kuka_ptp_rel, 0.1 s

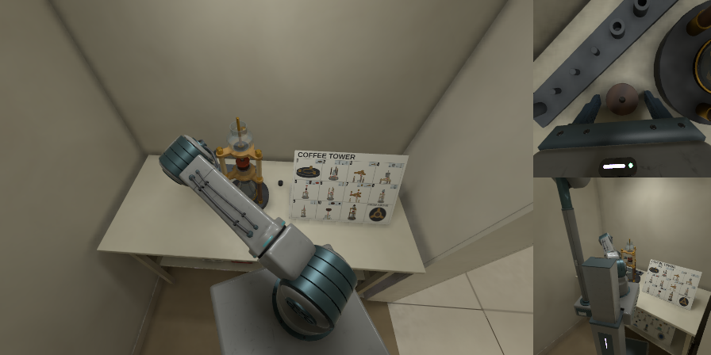R joints -31 74 -23 70 11 36 77, 677 139 24, 14 -24 -96, -87 -49 0, 78. Torso joints 597. Base. Head -19 52. Camera -5 125 861, 58 -21 -79, -33 -94 0

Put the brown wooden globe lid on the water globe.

GRIP(38.4)
